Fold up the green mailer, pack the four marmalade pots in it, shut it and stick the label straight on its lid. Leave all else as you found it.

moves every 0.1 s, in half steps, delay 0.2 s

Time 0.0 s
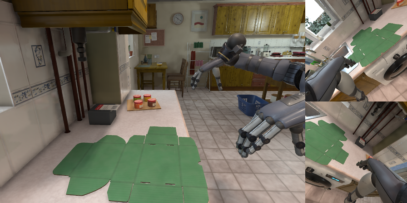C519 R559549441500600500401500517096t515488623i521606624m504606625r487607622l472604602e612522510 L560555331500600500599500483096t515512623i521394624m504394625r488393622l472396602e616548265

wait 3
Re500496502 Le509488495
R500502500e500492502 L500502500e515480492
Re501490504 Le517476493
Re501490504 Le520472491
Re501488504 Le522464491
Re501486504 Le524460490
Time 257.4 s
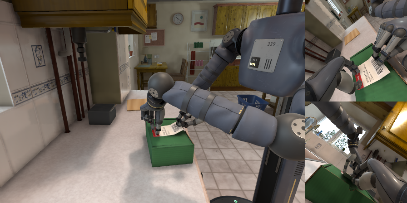C519 R523574399416553486448415489000t515540624i523552625m506552626r490543556l478542551e556570488 L500576394499600503522503403022t515471624i523435626m506434625r490460566l479461560e567545327

Lt501501501
Rt500508497i499496498m500497498
R500498500t500503499i500499499m500499499 Lt501502501
R498494500t500499500i500501500m500501500
R496494500t500498500i500502500m500502500 Lt502502501
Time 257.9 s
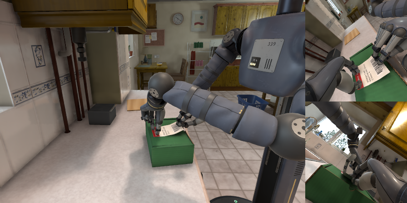C519 R523574399416553486448415489000t515540624i523552625m507552626r490543556l478542551e556570488 L500576394499600503522503402022t514471624i523435626m506434625r490460566l479461560e567545327

R494494500t500496500i500503500m500503500
R494494500t500496500i500505500m500505500
R494494500500500498500t500491500i500508500m500509500r500498503l500498504 Lt502502501
R494494500503500486500t500491500r501497504l500499503
R494496500504500474500t500492500r500499505l501498506
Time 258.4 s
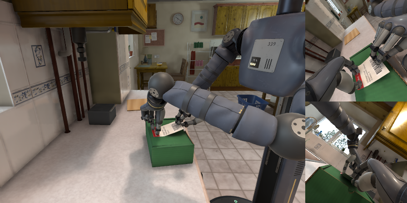C519 R523572399416553486448415489006t515536624i523557625m507557626r490543556l478542551e556569487 L500576394499600503522503402022t514472624i523435626m506434625r490460566l479461560e567545327

R494498498504500468500t500495500r500500503l500500503
R496496498504500468500r500500502l500500503 Lt502502501
R496496500504500468500r500500502l500500502e493498490
R498498500504500466500t499499500r500500502
R498498498504500466500t499499500i501500500m500499499r500500502
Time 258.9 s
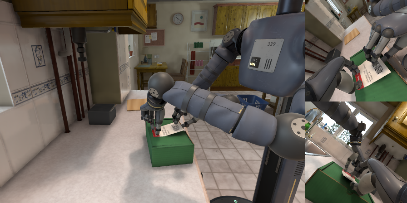C519 R522572399432572489429431487020t515528624i523562625m507563626r490541562l478540557e555569486 L500576394499600503522503402023t515472624i523435626m506434625r490460566l479461560e567545327

R496500498504500468500t499500500r500500502l501500501
R494500500504500468500t500503500r500500502 Lt502503501
R494500500504500470500t500504500e489494485
R496500500503500482500l500499501
hold
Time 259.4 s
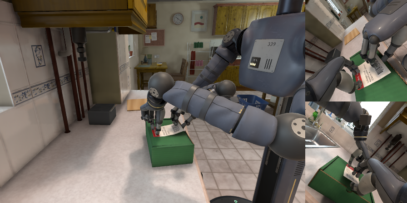C519 R522573399457590492411456485019t515529624i524562625m507562625r490541565l479540559e554569482 L500575394499600503522503402022t515472624i523435626m506434625r490460566l479461560e567545327

R498500500500500498500
hold
Lt503503501
hold
hold
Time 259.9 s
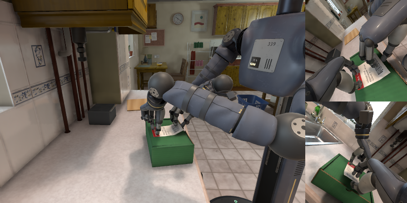C519 R522572399462592492409461484016t515531624i524562625m507562625r490541566l478539560e553569481 L500575394499600503522503402023t515472625i523435626m506434625r490460566l479461560e567545327

R496502500
hold
R496502500
hold
hold
R496502498501500486500
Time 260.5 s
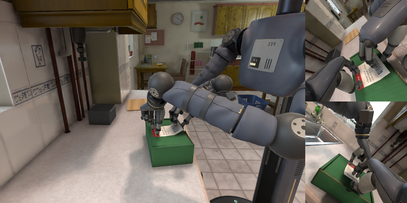C519 R521573399462592492409461484016t515531624i524562625m507562625r490541566l478539560e553569481 L500575394499600503522503402023t515472625i523435626m506434625r490460566l479461560e567545327

R494502498504500474500
R492502500504500468500
R492504500504500468500
R494502500504500468500
R494502500504500470500 Lt503503500
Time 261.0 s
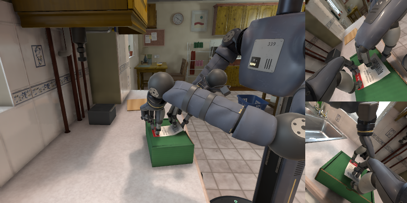C519 R521574399483598495403482483016t515531624i524562625m507562625r490541566l478539560e552569477 L500575394499600503522503402023t515472625i523435626m506434625r490460566l479461560e567545327

R496502500503500482500
hold
Lt503503501
hold
R498502498500500498500e494496502
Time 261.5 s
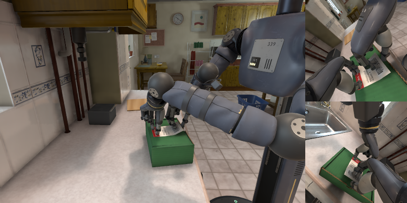C519 R521574399497600497401496483016t515531624i524562625m507562625r490541566l478539560e552568474 L500576394499600503522503402023t515472624i523435626m506434625r490460566l479461560e567545327

R498504498501500486500e482488499
R498508500504500474500e474482496
R496510500504500468500e472478496
R496510500504500468500e476480497
R496504500501500480500e484488499
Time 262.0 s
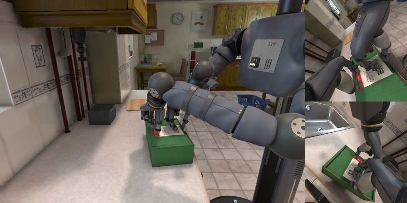C519 R522575399513599499402512483016t515531624i524562625m507562625r490541566l478539560e547565473 L500576394499600503522503402023t515472624i523435626m506434625r490460566l479461560e567545327

hold
R500504500i500501501 Lt504503502
hold
R500504500500500502500i500502501
R502498502499500514500e493494514
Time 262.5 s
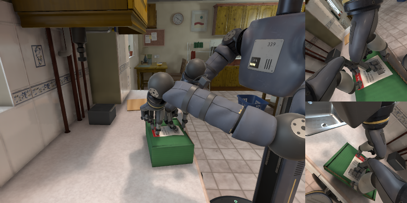C519 R522575399521598499404521483016t515531624i524561625m507562625r490541566l478539560e545563473 L500575394499600503522503402023t515472625i523435626m506434625r490460566l479461560e567545327

R502492504498500526500
R497488520496498532500
R496486536494496534500i500500499 Lt503503500
R495486542494494536500 Lt503504500
R496488540494494536500i500499500
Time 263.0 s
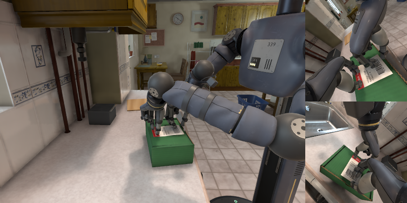C519 R521573403498600496402498482017t515531624i524563626m507562625r490541566l478539560e544562482 L500575394499600503522503402022t515472625i523435626m506434625r490460566l479461560e567546327

R496492538492496534500e512492569
R496496534492496534500e514490567
R496498530494496534500e520492561
R496500526494496534500e523494555 Lt503503501
R499502520494496534500e523494551
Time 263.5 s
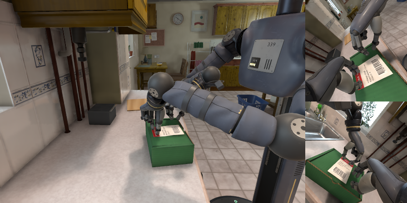C519 R519570413466593489409465479016t515531624i524562626m507562625r490541566l478539560e548560500 L500576394499600503522503402023t515473624i523435626m506434625r490460566l479461560e567546327

R499502516494494534500
R499502512492494536500
R502506508492496534500
R500512504497498522500
R498518500
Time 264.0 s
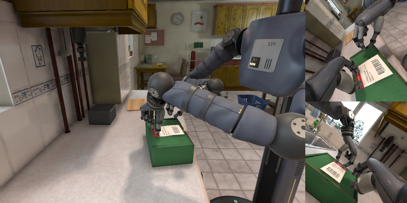C519 R518570417439577481426436478016t515531624i524562626m507562625r490541566l478539560e555559511 L500576394499600503522503402023t515473624i523435626m506434625r490460566l479461560e567545327

R498530500500500502500
R498534500 Lt503502501
R498522500
R498512500
Rt500494502
